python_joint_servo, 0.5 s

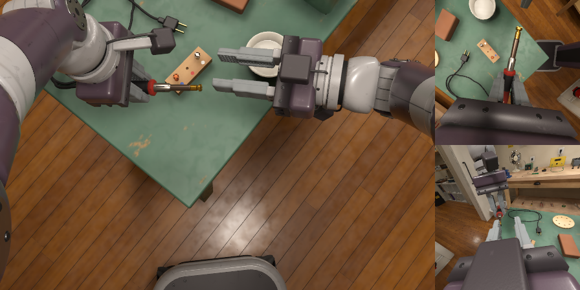R joints 9 52 42 63 -88 -76 23, 539 -48 192, 27 94 -21, 96 -28 1, 31. L joints -7 53 14 72 22 44 70, 542 76 148, -4 -26 -97, -98 18 -1, 19. Torso joints 878. Camera 339 -13 824, 16 -2 -99, -11 -99 0
right.servo_j([0.162, 0.905, 0.725, 1.103, -1.545, -1.326, 0.402])
right.gripper.move(0.031)
left.servo_j([-0.114, 0.927, 0.242, 1.257, 0.384, 0.762, 1.219])
left.gripper.move(0.019)
torso.move(0.878)

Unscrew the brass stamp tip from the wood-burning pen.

right.servo_j([0.170, 0.938, 0.709, 1.088, -1.666, -1.332, 0.419])
left.servo_j([-0.114, 0.927, 0.242, 1.257, 0.384, 0.763, 1.220])
left.gripper.move(0.000)
